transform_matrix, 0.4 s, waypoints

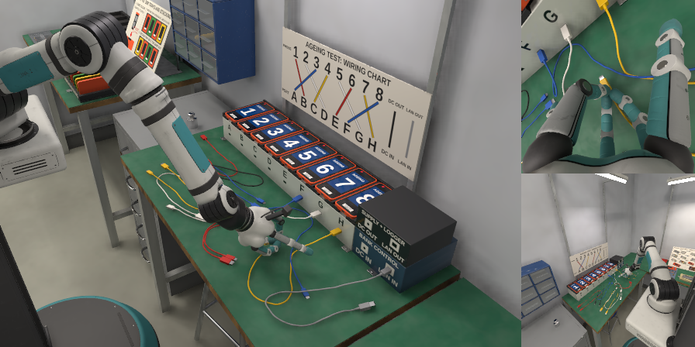R 572 -419 38, 64 6 -76, -76 -6 -64, 1, tips 0 -8 143, 99 -32 140, 7 6 144, -7 5 145, -90 -29 145. Base. Camera 83 -1174 861, 42 71 -57, 86 -51 -1
matrix: 0.086 -0.762 0.642 0.572 -0.996 -0.065 0.056 -0.419 -0.001 -0.645 -0.764 0.038; gripper: 0.001; thumb: 0.000 -0.008 0.143; index: 0.099 -0.032 0.140; middle: 0.007 0.006 0.144; ring: -0.007 0.005 0.145; little: -0.090 -0.029 0.145
base: 0.000 0.000 0.000

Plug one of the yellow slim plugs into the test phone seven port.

matrix: 0.018 -0.745 0.667 0.632 -1.000 -0.011 0.014 -0.387 -0.003 -0.667 -0.745 0.111; gripper: 0.000; thumb: 0.000 -0.007 0.143; index: 0.100 -0.032 0.140; middle: 0.004 0.005 0.143; ring: -0.003 0.005 0.143; little: -0.089 -0.029 0.145
